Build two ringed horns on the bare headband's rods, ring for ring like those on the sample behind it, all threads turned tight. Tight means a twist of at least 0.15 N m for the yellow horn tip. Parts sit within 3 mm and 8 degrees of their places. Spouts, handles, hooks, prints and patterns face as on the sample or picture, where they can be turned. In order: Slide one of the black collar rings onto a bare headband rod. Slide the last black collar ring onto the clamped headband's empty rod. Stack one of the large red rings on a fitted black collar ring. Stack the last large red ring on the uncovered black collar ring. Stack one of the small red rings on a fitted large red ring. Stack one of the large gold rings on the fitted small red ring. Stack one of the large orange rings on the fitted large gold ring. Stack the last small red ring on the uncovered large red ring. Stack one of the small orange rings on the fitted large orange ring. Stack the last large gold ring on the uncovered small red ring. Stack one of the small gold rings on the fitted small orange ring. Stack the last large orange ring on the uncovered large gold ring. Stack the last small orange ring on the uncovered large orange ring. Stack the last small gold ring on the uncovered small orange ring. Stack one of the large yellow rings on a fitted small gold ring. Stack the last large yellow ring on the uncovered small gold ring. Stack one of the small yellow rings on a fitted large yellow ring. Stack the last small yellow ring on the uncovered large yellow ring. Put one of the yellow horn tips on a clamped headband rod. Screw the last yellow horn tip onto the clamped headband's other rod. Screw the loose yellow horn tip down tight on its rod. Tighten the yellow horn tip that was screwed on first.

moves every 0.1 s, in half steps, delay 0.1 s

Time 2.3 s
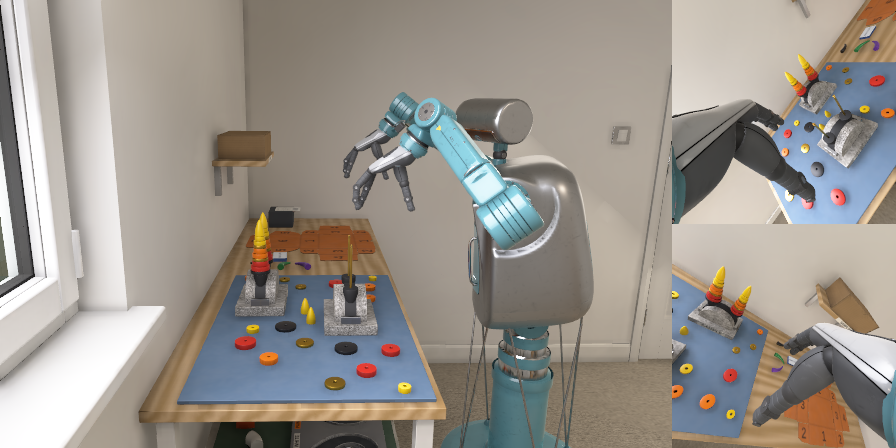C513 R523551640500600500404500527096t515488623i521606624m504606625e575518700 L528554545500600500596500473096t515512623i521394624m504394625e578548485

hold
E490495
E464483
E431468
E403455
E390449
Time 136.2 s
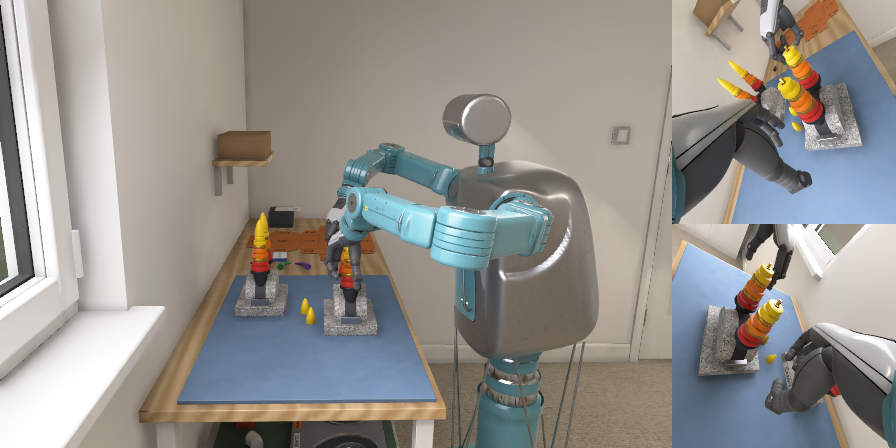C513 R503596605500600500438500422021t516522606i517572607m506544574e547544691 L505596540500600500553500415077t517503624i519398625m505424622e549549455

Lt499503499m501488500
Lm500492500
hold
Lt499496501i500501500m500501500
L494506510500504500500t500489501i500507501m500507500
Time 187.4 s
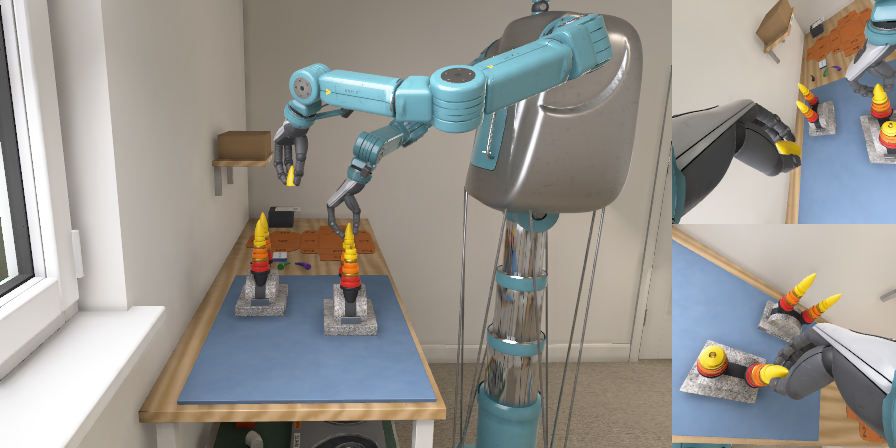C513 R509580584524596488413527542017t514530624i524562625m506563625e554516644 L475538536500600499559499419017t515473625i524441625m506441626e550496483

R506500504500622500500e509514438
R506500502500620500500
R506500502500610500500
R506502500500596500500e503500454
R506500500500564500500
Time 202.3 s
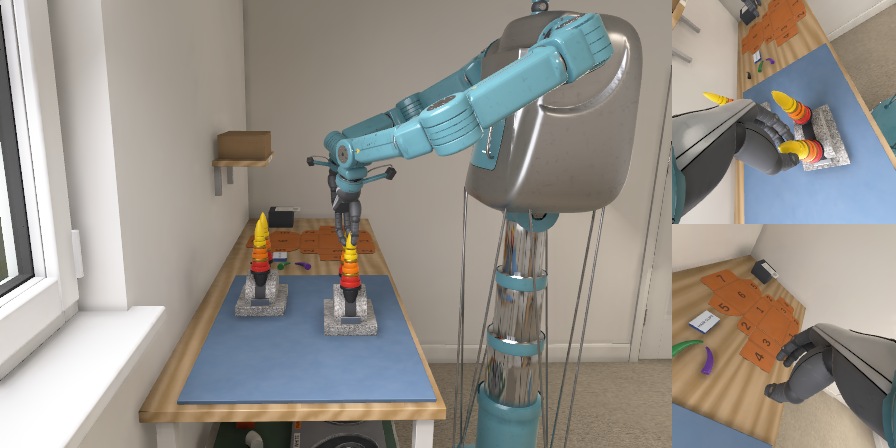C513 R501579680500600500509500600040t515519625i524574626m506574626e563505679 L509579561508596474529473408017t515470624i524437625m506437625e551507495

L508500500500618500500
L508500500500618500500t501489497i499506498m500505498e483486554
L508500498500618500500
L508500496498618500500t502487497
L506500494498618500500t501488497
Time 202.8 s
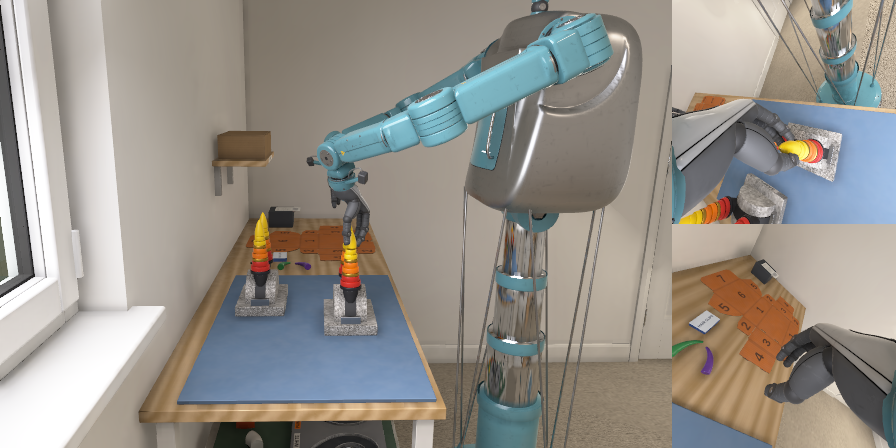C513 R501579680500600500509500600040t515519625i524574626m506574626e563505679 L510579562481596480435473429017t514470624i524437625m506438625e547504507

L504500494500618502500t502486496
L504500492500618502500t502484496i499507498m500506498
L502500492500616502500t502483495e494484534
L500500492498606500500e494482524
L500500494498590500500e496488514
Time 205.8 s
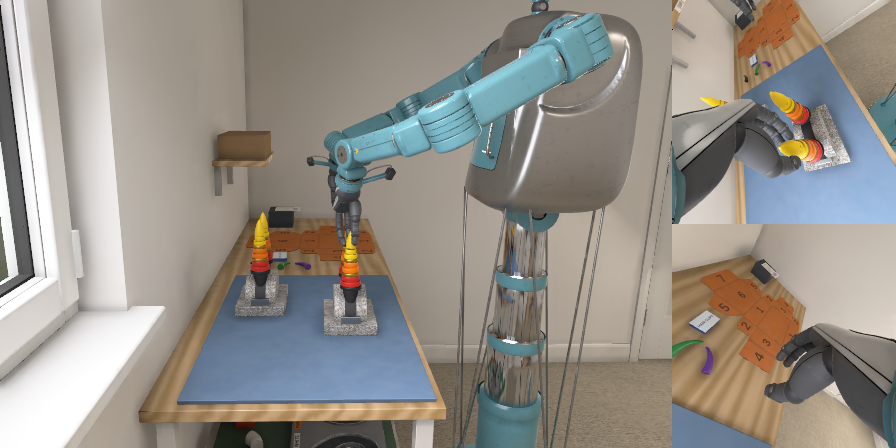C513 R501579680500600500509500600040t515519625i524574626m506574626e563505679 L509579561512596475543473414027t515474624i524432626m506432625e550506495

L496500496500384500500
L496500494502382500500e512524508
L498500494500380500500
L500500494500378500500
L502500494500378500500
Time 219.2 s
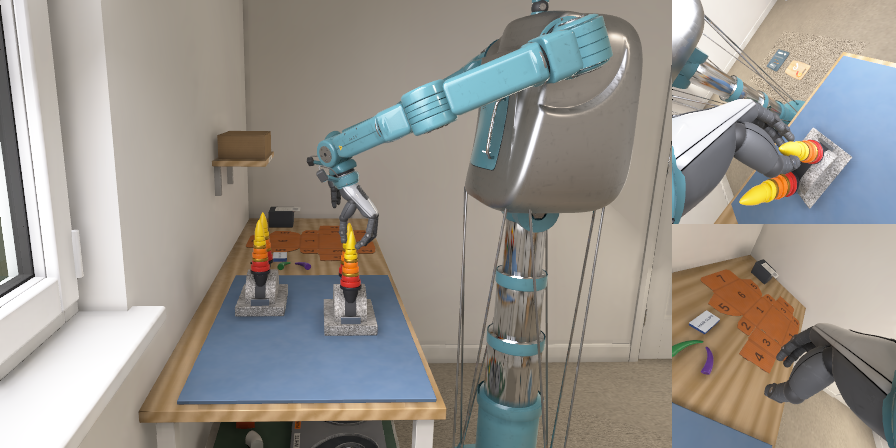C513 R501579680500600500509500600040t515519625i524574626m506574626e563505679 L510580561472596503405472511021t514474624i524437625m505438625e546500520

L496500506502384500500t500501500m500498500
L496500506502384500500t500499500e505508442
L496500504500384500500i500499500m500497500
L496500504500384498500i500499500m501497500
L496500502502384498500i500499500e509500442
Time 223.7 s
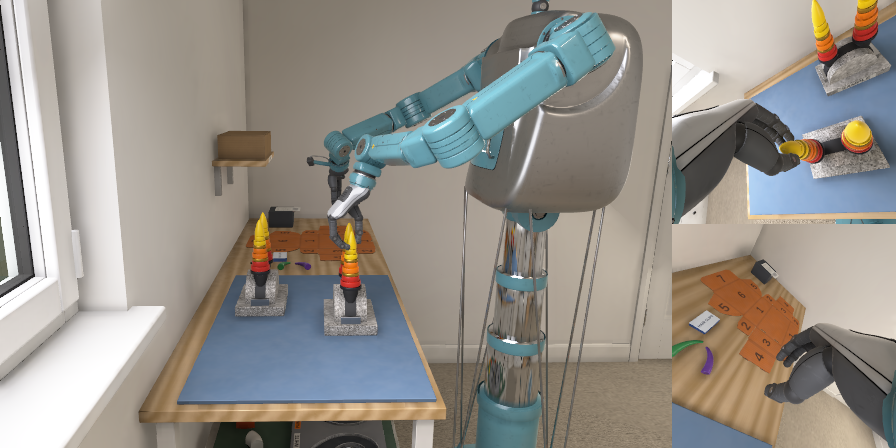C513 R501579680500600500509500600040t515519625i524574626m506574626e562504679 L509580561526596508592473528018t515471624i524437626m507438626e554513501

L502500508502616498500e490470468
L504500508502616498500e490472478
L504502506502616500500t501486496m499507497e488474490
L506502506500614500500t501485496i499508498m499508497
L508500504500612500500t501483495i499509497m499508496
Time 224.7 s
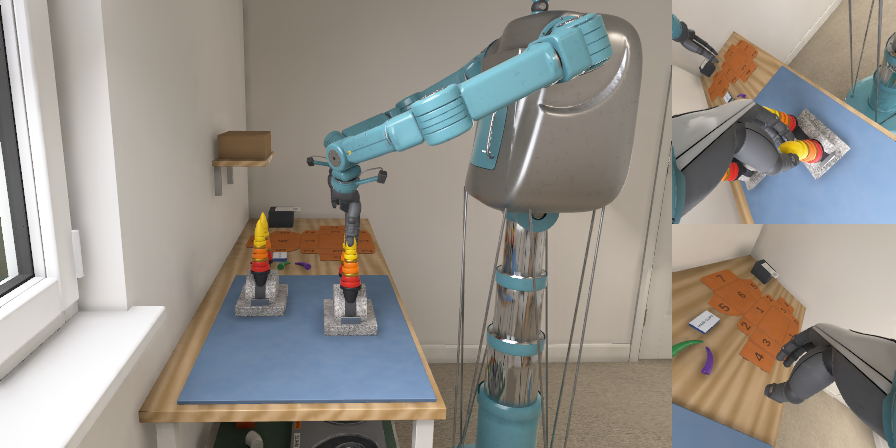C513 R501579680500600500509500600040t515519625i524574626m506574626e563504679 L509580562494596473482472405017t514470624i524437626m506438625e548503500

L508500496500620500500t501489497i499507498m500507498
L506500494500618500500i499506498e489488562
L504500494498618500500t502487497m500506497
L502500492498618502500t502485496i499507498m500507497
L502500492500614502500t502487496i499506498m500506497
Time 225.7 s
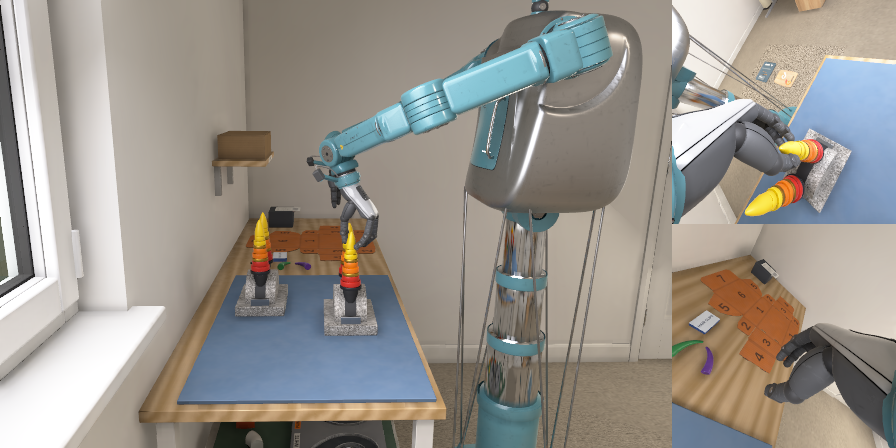C513 R501579680500600500509500600040t515519625i524574626m506574626e563504679 L510580561474596511411472536018t515471625i524438625m506439625e545500521

L500500500500500500500t501486496m500506498
Lt502484495i499507498m500506497
Lt501486496i499506498
Lt501494499i500503499m500503499
L500500498500498500500t500501500i499500500m500500501
L500500500500490500500t500501500i500499500m500499500
L500500500500482500500t500502500i500498500m500498500
L500500502500454500500t500502500i500498500m500497500
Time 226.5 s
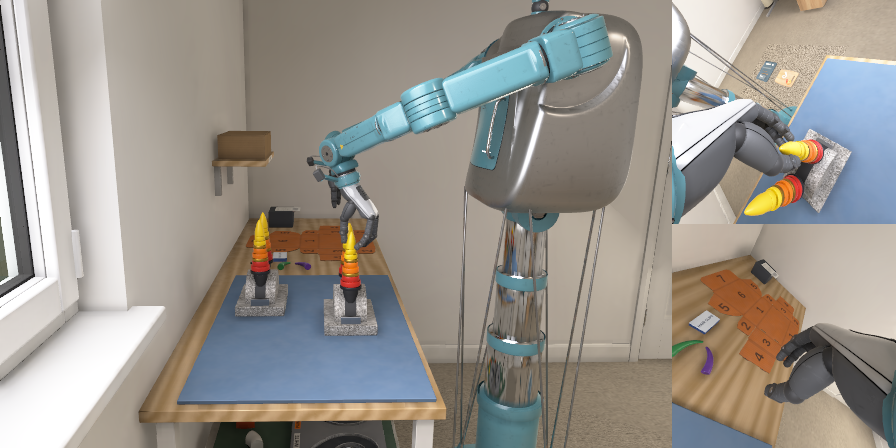C513 R501579680500600500509500600040t515519625i524574626m506574626e563504679 L510580561474596510410472532021t514473625i524437625m506438626e545499521

L500500504500416500500t500503500i500496500m500496500
L498500506500392500500
L498500508500384500500t501500500m500497500e500508458
L496500506500384500500e503506448
L496500504500384500500
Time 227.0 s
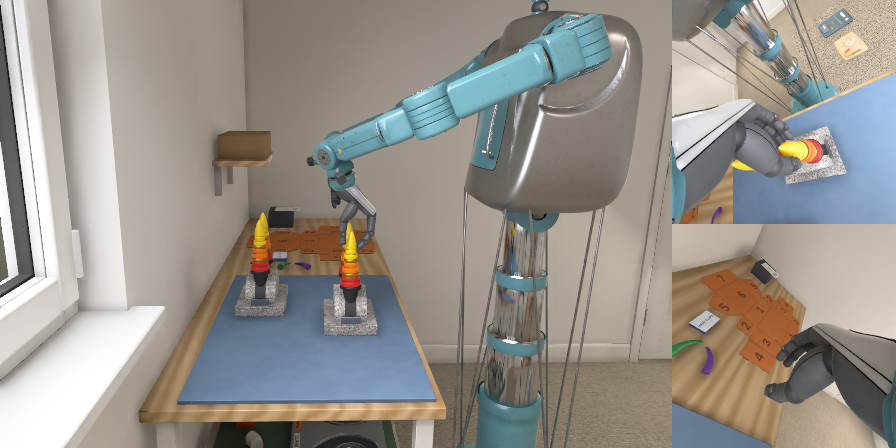C513 R501579680500600500509500600040t515519625i524574626m506574626e563505679 L510580561475596487415472456027t515475625i524433625m506433626e546502516

L496500504502384500500
L494500502502384500500t500499500e509502438
L494500502502384500500
L494500500500386498500
L496500500500388498500
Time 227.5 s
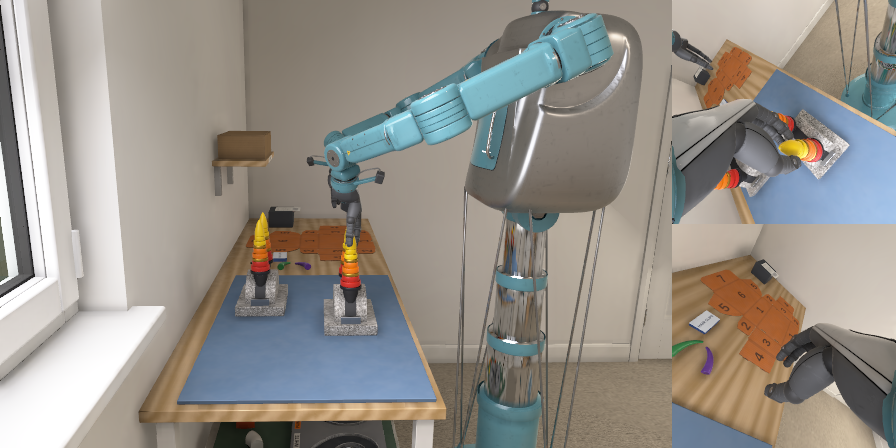C513 R501579680500600500509500600040t515519625i524574626m506574626e563504679 L509580561497596472494472404026t515474625i524433625m506432626e548503501

L496500498502388500500e516516468
L496500496502388500500
L496500496500384500500
L494500496500382500500
L496502496500382500500
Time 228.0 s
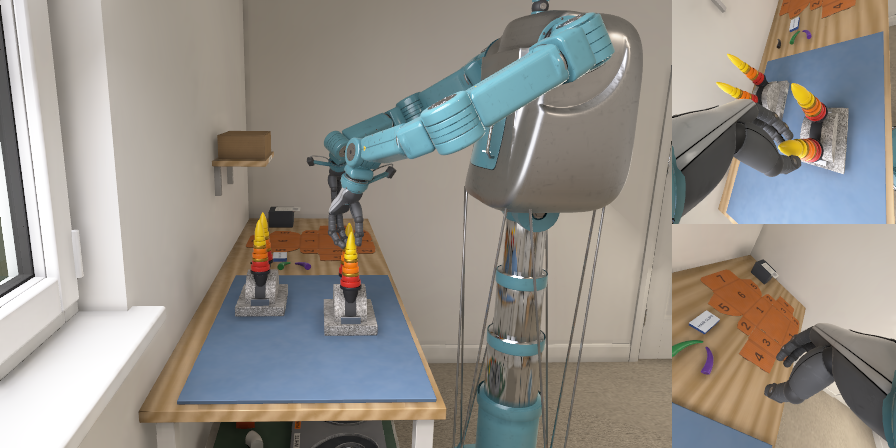C513 R501579680500600500509500600040t515519625i524574626m506574626e563504679 L509580561522596484578472444026t515474625i524433625m506432626e551506494

L498500494500384500500
L500500494500384500500e508526530
L502500494500382500500
L502500494500382500500e503520546
L504500496500382500500
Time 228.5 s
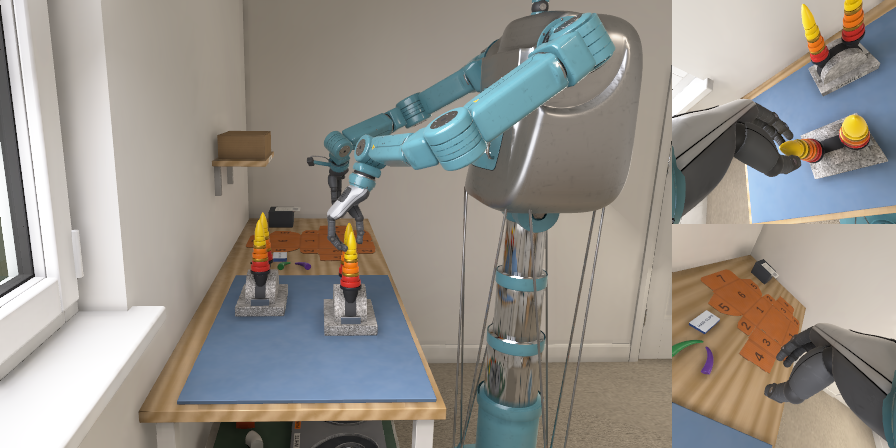C513 R501579680500600500509500600040t515519625i524574626m506574626e563505679 L509580561525596512587472540026t515474625i524433625m506432626e554514500

L504500496498384500500e503514556
L508502498498384500500
L506500498498384500500
L506500500500388500500
L506500502500400500500e505502548
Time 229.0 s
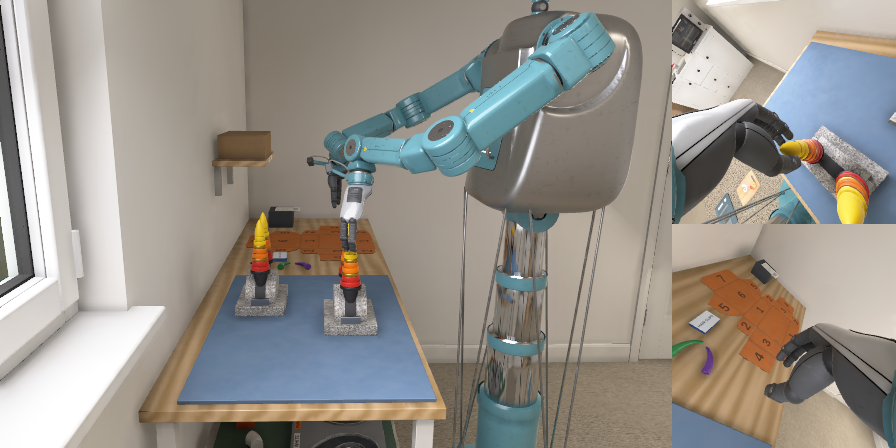C513 R501579680500600500509500600040t515519625i524574626m506574626e563505679 L509580560503596528509472595026t515474625i524433625m506432626e556518514

L506502502498426500500
L502500500498462500500
hold
hold
hold
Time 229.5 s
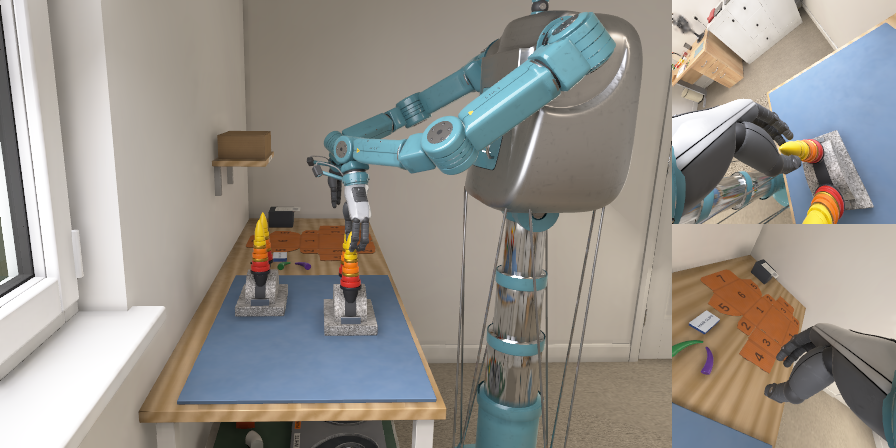C513 R501579680500600500509500600040t515519625i524574626m506574626e563504679 L510580560491596526468472591026t515474625i524433625m506432626e557519522

hold
hold
L498500502
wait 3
Lt500494500i500505500m501506500
hold
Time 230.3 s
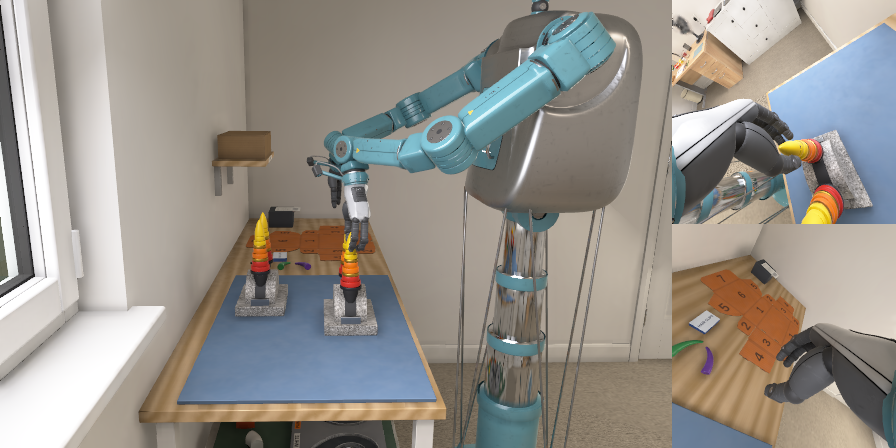C513 R501579680500600500509500600040t515519625i524574626m506574626e563504679 L510580561491596526468472591026t515474625i524433625m506433626e557518522

Lt500494500i500506500m500506500
L500500500500504500500t500500499m500502499
L500500500500514500500t501485496i499506498m499508497
L500500500500530500500t503472489i498512495m499513493
L496498498500562500500t504462483i497517493m499518491
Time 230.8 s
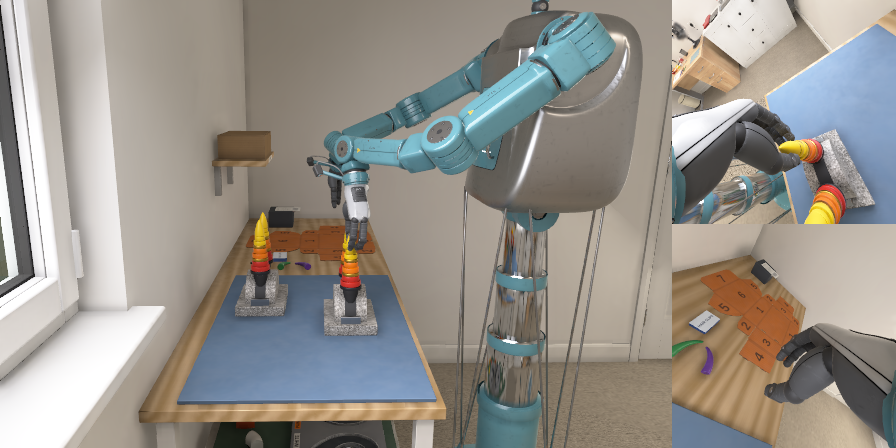C513 R501579680500600500509500600040t515519625i524574626m506574626e563504679 L510580561493596527474472593018t516470625i524438626m506437626e557519521

L494498498502594500500
L494498500502610500500m499519491e489490440
L494500500502614502500t503465484
L494500502500614500500
L494500502500614500500e491476442
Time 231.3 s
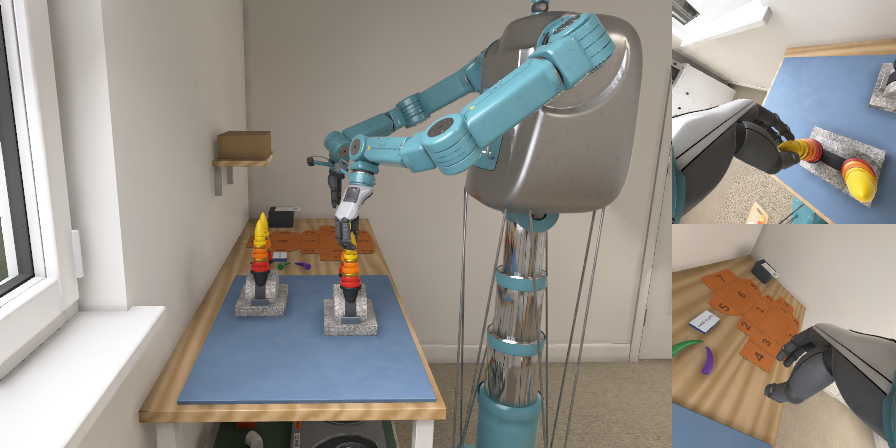C513 R501579680500600500509500600040t515519625i524574626m506574626e563505679 L509580561515596523555473579015t516469624i524438625m503439625e555517510

L494500504502614500500
L496500504502614500500
L498500506502614500500e491472456
L498500506502614498500
L500500506502614498500
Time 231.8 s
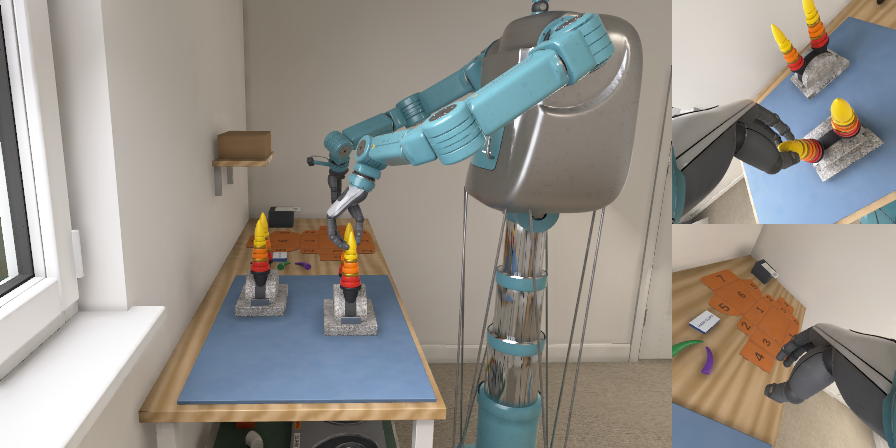C513 R501579680500600500509500600040t515519625i524574626m506574626e563505679 L509580561527596498596473495014t516468624i524438625m503440625e553511497

L502500506500614500500t501465484
L504500506500614500500
L504500506500614500500
L504498506500612498500
L506498504500610500500
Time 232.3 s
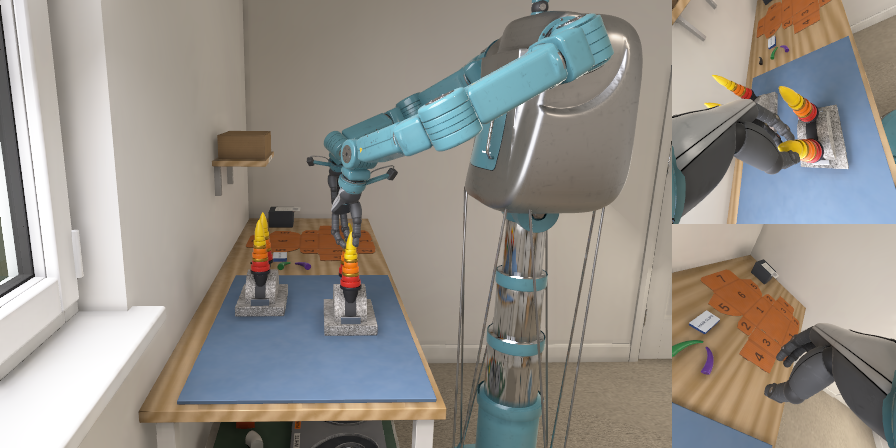C513 R501579680500600500509500600040t515519625i524574626m506574626e563505679 L509580561513596476547473416014t516469624i524438625m503440625e550505494

L506498504500612500500
L508498502500614500500t499466484i497518493e485494548
L508498502500608498500e487492552
L510500500498600498500t495466484m502514492e491494552
L510500498498588500500e493496546
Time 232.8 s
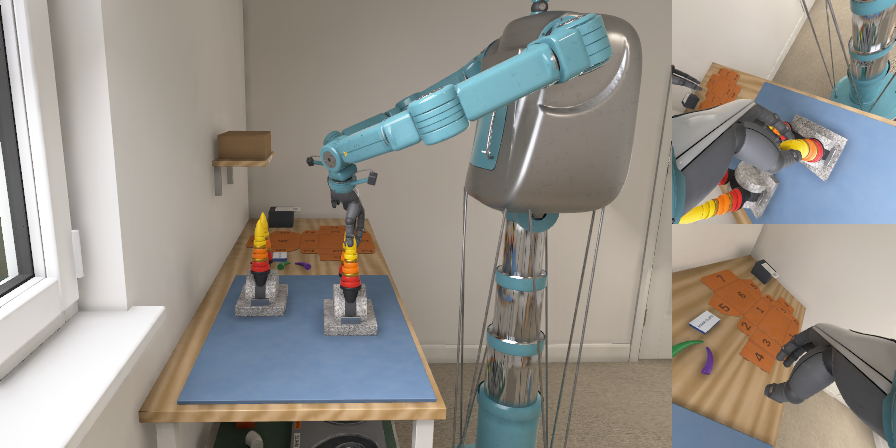C513 R501579680500600500509500600040t515519625i524574626m506574626e563505679 L509580562487596476458473413013t521468624i525436625m503443625e547503503

L510498498498576500500t491467484i496521492m503511493
L510498498498562498500
L510500498498548498500t488468484
L510498496496530498500t485468484m501509494
L510498494496514500500
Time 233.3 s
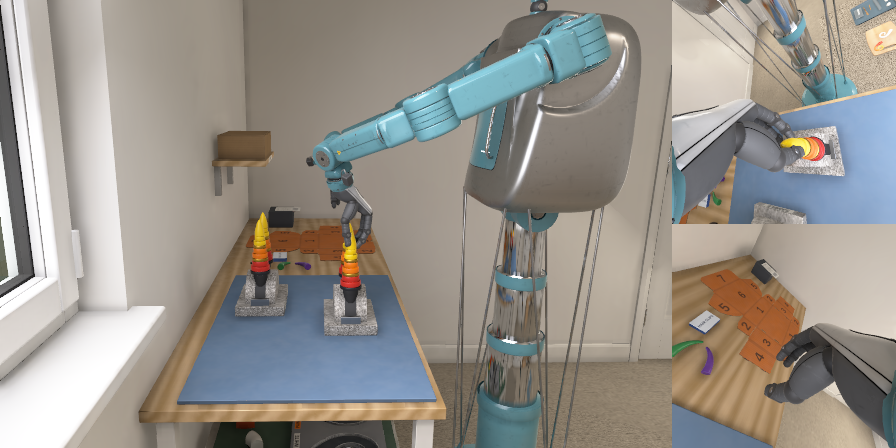C513 R501579680500600500509500600040t515519625i524574626m506574626e563504679 L509580562476596487419473448011t527466623i526436625m506445624e546502513

Lt482467484m500506496
hold
hold
Lt493481493i497512496m501504498
L508500496496500498500t499499500i500501500m501500500
Lt500501500i500499500m500499500
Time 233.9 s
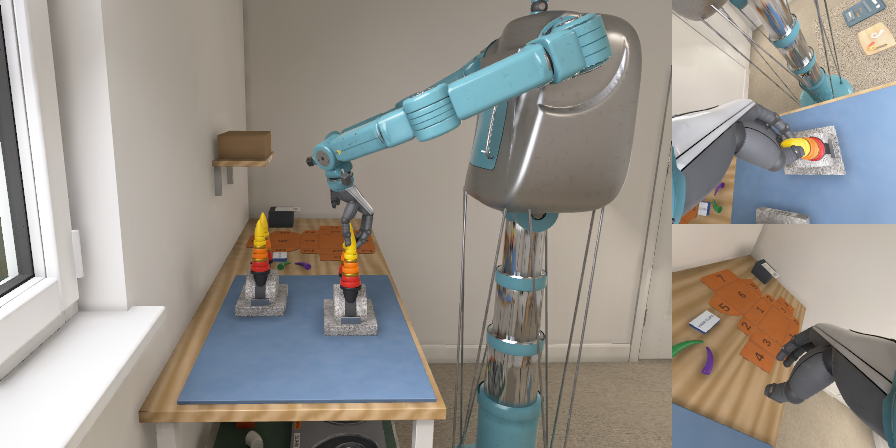C513 R501579680500600500509500600040t515519625i524574626m506574626e563504679 L509580562476596488418473450011t527466624i526436626m505445624e546502513

L508498494t499502500i500499500m500498500
L506492494496492500500i500498500m500497500
L504482494498476500500t498501499i500497500m500496500
L500476496498442500500t495507500i500493500m501488501
L496472502498410500500t491508501i499494500m501485501e499488446
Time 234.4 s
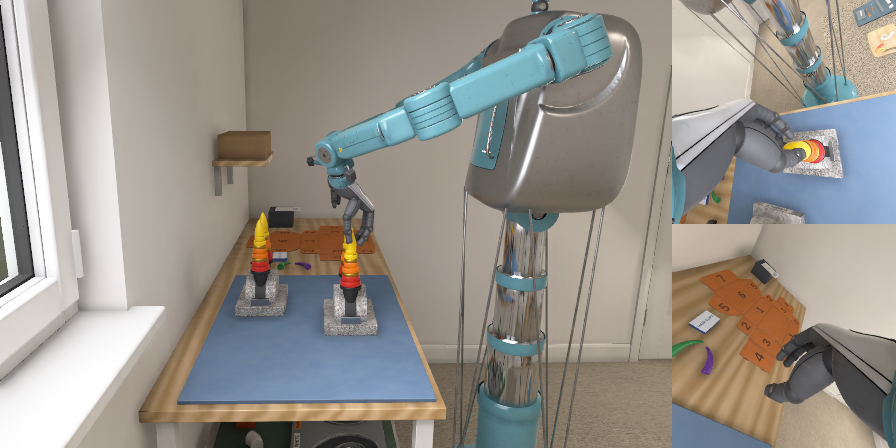C513 R501579680500600500509500600040t515519625i524574626m506574626e563504679 L510577562478596484425472440018t527470624i526433626m505441624e546502511

L494464508500392500500t491506501i499497500m501488501e499482440
L494456512500390500500t493502500m501495500e501478442
L494458520502390498500i499501500m501500500e501480458
L494466528502390498500t498500500
L494480540500390498500
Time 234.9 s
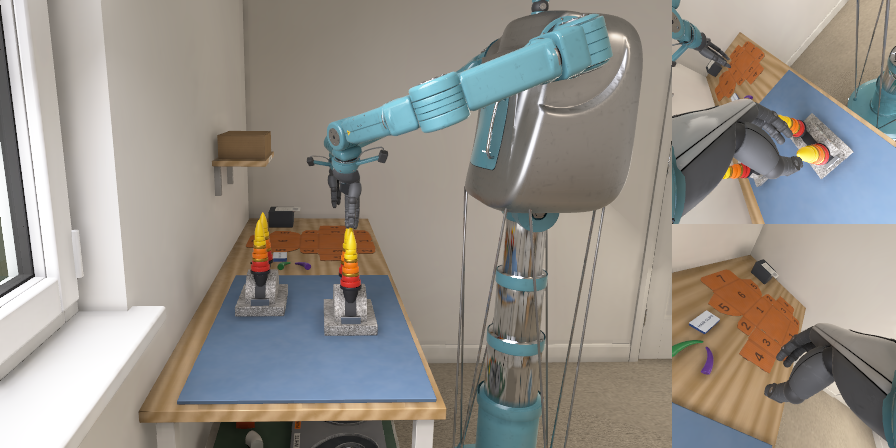C513 R501579680500600500509500600040t515519625i524574626m506574626e563504679 L509568565501596473504473404033t517477624i524429626m506428625e546497498

L493492550500388500500
L495500556500388500500t499500500
L495506552502388500500
L495510546502390500500e499520558
L498514540500390500500e503520564
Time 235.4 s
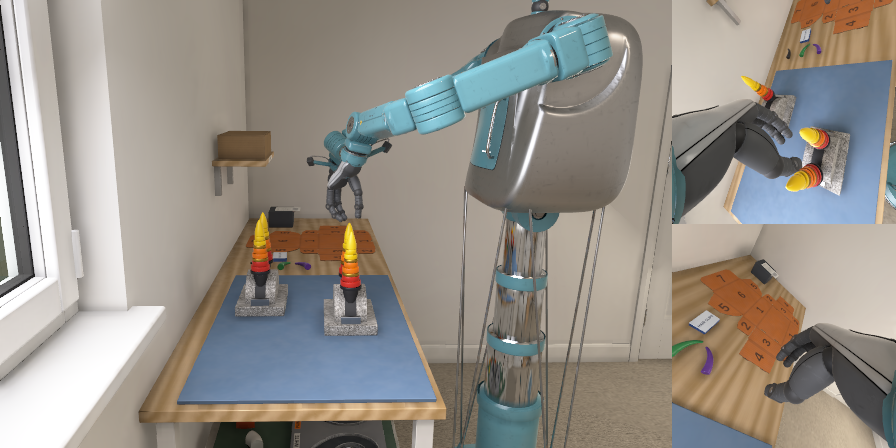C513 R501579680500600500509500600040t515519625i524574626m506574626e563504679 L509567578524596486582472451033t515477624i524429626m507429625e545498504

L498520528500390500500e509526566
L500526516500388500500e515530562
L502532504500388500500e519530560
L504534498500392502500e521530560
L504532496500400502500e521524556
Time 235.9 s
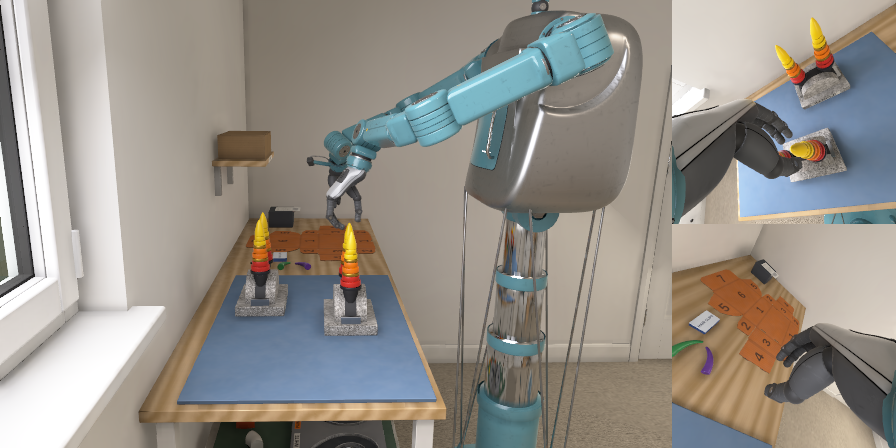C513 R501579680500600500509500600040t515519625i524574626m506574626e563505679 L509573583525596513586472542033t515477624i524429626m507429625e548505521

L504528498500410500500
L504524498500430500500
L504522498498452500500
L502514498498476500500
hold
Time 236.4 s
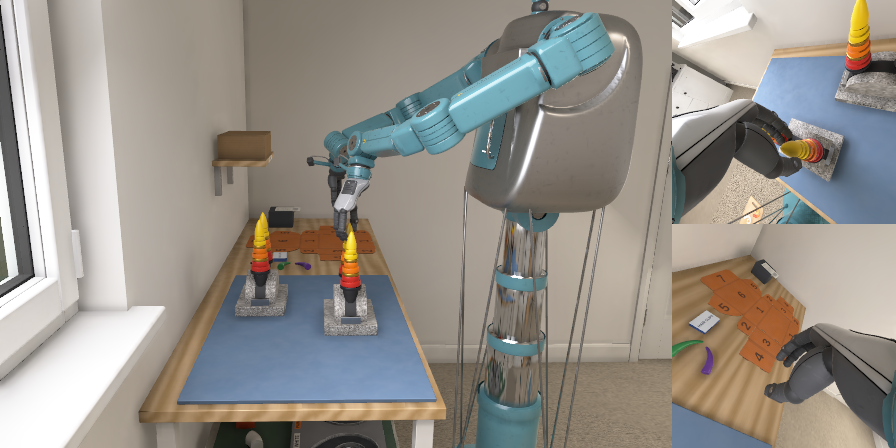C513 R501579680500600500509500600040t515519625i524574626m506574626e563504679 L509580583513596525545472585033t515477624i524429626m507429625e553510533

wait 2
Lt500495500i500506500m500505500
hold
L498500502500502500500i500506500m500505500
Lt500496500i500506500m500505500
L500500500t500496500i500506500m500505500
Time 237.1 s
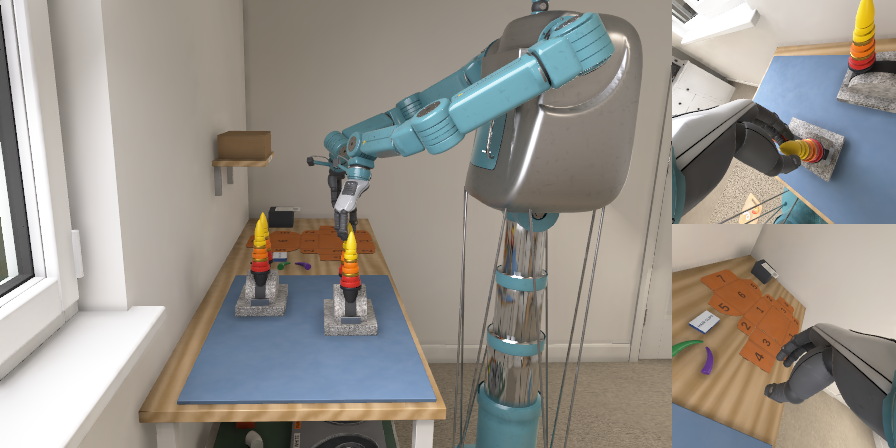C513 R501579680500600500509500600040t515519625i524574626m506574626e563504679 L509580583513596524544472585023t515473624i524435626m507434625e553510534

Lt500501500i500502500m500505500
Lt500501500m500505500
L500500500502502500500t500497499i499504499m500501500
L500500502502512500500t501483495i498510497m499505497
L500500504500528500500t502473491i498515495m499510495
